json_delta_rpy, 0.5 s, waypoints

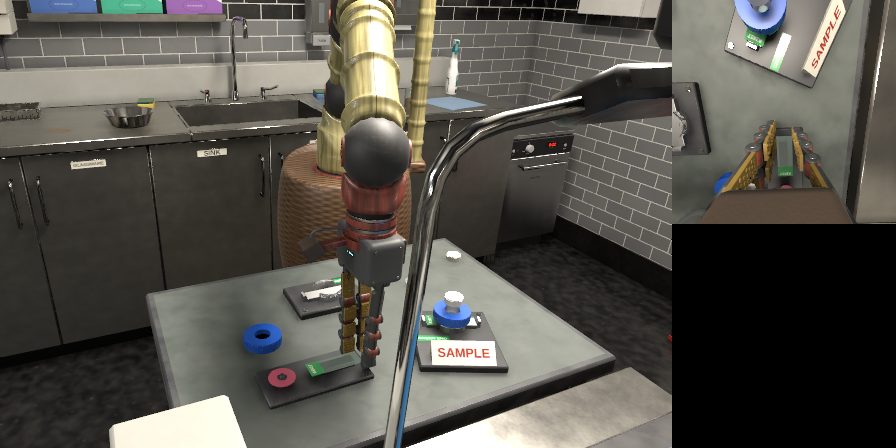R 782 -23 33, 1 -1 -100, 92 39 0, 25. Base. Camera 1378 -98 486, -91 5 -41, 4 100 3

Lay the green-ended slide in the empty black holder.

{"arm": {"position": {"x": -1.6, "y": -0.7, "z": 28.9}, "rotation": {"roll": 0.8, "pitch": -3.1, "yaw": -10.2}, "grip": 0.15}}
